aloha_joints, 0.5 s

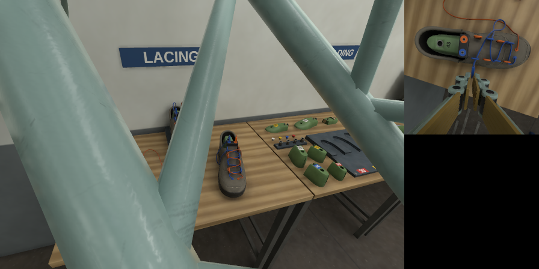R joints -25 48 81 -3 45 109, 884 393 141, 10 1 -99, -98 -14 -10, 5. Torso joints 162. Camera 305 176 585, 79 -25 -56, -28 -96 3
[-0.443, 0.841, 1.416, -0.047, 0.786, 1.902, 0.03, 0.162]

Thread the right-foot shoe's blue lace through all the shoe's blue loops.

[-0.497, 0.749, 1.405, 0.001, 0.914, 1.619, 0.00, 0.162]
